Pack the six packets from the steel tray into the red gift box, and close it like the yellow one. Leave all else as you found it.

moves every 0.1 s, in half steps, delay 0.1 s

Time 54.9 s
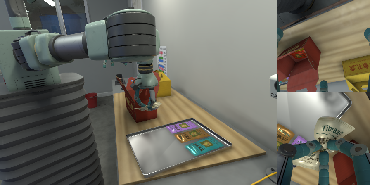C518 R502570399499600505455495589012t500487645i512508645m488507644e493502327 L452536513502600492468508594142t500582647i571459647m429459647e390502545

hold
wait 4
Rm502499500
hold
hold
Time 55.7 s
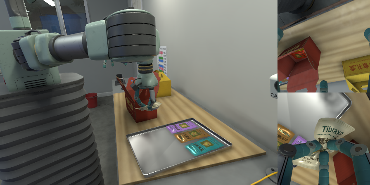C518 R502570399499600505455495589012t500487645i512508645m488507644e493502327 L452536513502600492468508594142t500582647i571459647m429459647e390502545

Rm502498499
hold
hold
hold
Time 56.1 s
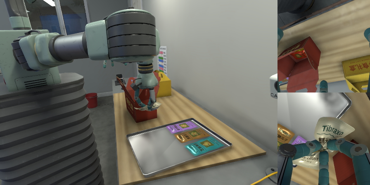C518 R502570399499600505455495589012t500487645i512508645m488507645e493502327 L452536513502600492468508594142t500582647i571459647m429459647e390502545

hold
hold
hold
hold
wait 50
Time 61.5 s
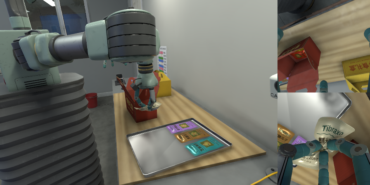C518 R502570399499600505455495589012t500487645i512508645m488507645e493502327 L452536513502600492468508594142t500582647i571459647m429459647e390502545

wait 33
R498494502
R496486504498496500500
R496474506498490500500
R495452512500480500500
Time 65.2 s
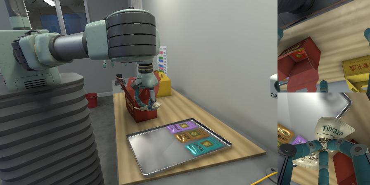C518 R502570400499600505455495589012t500487645i512508645m488507645e494502327 L452536513502600492468508594142t500582647i571459647m429459647e390502545

R495432520500470498500
R493412526500460498500
R492404534498454498500
R490406543498452498500
